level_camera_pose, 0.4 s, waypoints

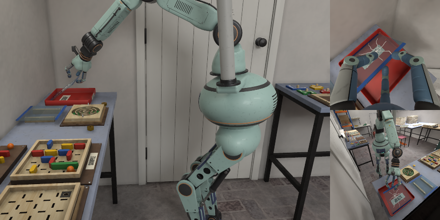R -459 340 1419, -51 75 43, 84 32 43, 37, tips 0 -27 147, 23 13 147, -22 13 146. Base. Camera 457, 1 34 94, 100 -2 0
R385585605449575543584532543037t500500500i500500500m500500500 B500500500

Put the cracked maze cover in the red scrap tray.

R390597606456581538587528541036t500501499i499500499m499500500
